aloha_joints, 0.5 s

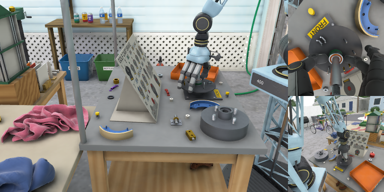R joints 39 11 1 140 1 28 -60, 377 -242 71, 1 0 -100, 93 38 1, 45, tips 0 -35 157, 30 96 175, 0 33 160, -30 96 175. Torso joints 450. Base. Camera 1054 708 555, -35 -83 -44, -92 39 -1
[0.675, 0.193, 0.018, 2.447, 0.009, 0.496, -1.051, 0.30, 0.000, -0.035, 0.157, 0.030, 0.096, 0.175, 0.000, 0.033, 0.160, -0.030, 0.096, 0.175, 0.450, 0.000, 0.000, 0.000]

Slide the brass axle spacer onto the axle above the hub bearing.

[0.674, 0.128, 0.017, 2.425, 0.010, 0.582, -1.051, 0.30, 0.000, -0.037, 0.158, 0.030, 0.124, 0.156, 0.000, 0.033, 0.160, -0.030, 0.125, 0.157, 0.450, 0.000, 0.000, 0.000]
